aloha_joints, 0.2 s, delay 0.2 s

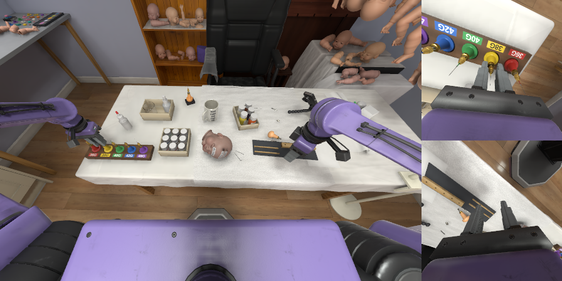R joints 113 87 71 137 -49 -113 41, 354 -303 182, 0 -1 -100, -71 70 -1, 40. L joints 146 48 -9 92 -29 -56 15, 459 518 88, 0 0 -100, -12 99 0, 20. Torso joints 700. Base. Head 0 58. Camera 119 0 651, 53 0 -85, 0 -100 0
[2.544, 0.842, -0.165, 1.597, -0.508, -0.976, 0.257, 0.21, 1.979, 1.526, 1.247, 2.383, -0.852, -1.981, 0.715, 0.42, 0.700, 0.000, 0.000, 0.000, -0.001, 1.013]

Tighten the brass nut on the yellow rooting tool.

[2.519, 0.756, -0.225, 1.596, -0.380, -0.916, 0.551, 0.00, 1.981, 1.525, 1.248, 2.384, -0.849, -1.982, 0.717, 0.42, 0.699, 0.000, 0.000, 0.000, -0.002, 1.011]
